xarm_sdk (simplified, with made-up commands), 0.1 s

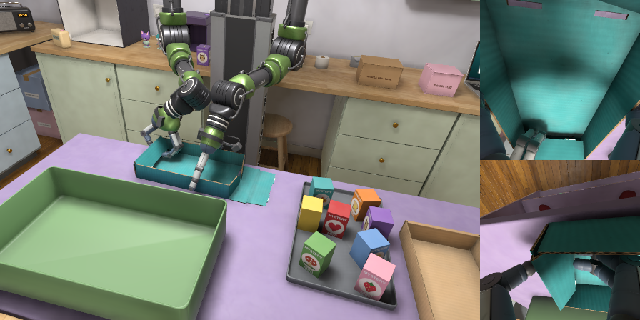R 444 -134 14, 28 -19 -94, 10 98 -16, 31, tips 0 -23 129, 12 26 131, -12 25 130. L 491 37 21, -2 -20 -98, 100 -4 -1, 126, tips 0 103 126, 12 -102 128, -12 -102 128. Base. Camera 1205 279 577, -81 -15 -57, -23 97 6
right.set_servo_cartesian([444.2, -134.4, 14.1, -170.1, 16.9, 176.9])
right.set_gripper_position(209)
right.move_thumb(0.0, -22.8, 129.5)
right.move_index(11.5, 25.6, 131.3)
right.move_middle(-11.5, 25.0, 130.4)
left.set_servo_cartesian([490.8, 37.0, 21.3, -179.4, 11.6, 87.8])
left.set_gripper_position(850)
left.move_thumb(0.0, 103.2, 126.5)
left.move_index(11.5, -102.4, 128.2)
left.move_middle(-11.5, -102.5, 128.4)
base.move(0.0, 0.0, 0.0)

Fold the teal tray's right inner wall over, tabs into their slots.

right.set_servo_cartesian([444.3, -139.2, 11.0, -171.3, 18.6, 177.0])
right.set_gripper_position(177)
right.move_thumb(0.0, -17.8, 129.5)
right.move_index(11.5, 24.3, 131.2)
right.move_middle(-11.5, 24.6, 130.1)
left.set_servo_cartesian([489.5, 37.8, 9.2, -179.9, 12.0, 87.5])
left.move_thumb(0.0, 97.7, 131.1)
left.move_index(11.5, -89.9, 137.5)
left.move_middle(-11.5, -102.9, 127.0)
